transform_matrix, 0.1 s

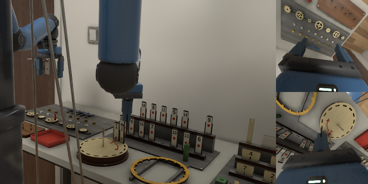R 381 -137 139, 0 0 -100, -51 86 0, 3. L 565 296 224, 0 0 -100, 0 100 0, 94. Base. Camera -555 -462 455, 93 29 -22, 31 -95 6
right matrix: -0.863 -0.506 0.000 0.381 -0.506 0.863 0.001 -0.137 -0.001 0.001 -1.000 0.139; gripper: 0.003
left matrix: -1.000 0.000 0.000 0.565 0.000 1.000 0.000 0.296 0.000 0.000 -1.000 0.224; gripper: 0.094
base: 0.000 0.000 0.000

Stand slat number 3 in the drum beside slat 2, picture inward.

right matrix: -0.864 -0.503 0.001 0.383 -0.503 0.864 -0.001 -0.136 -0.001 -0.001 -1.000 0.115; gripper: 0.000
